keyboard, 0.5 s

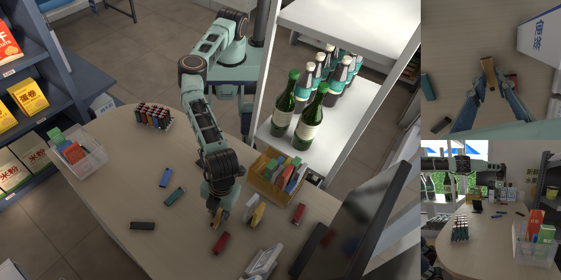R 28 823 370, 0 100 0, 87 0 -49, 22. Base. Camera 866, 0 77 63, 100 0 0

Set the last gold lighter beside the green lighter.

> a23 r4 w31 e47 x9
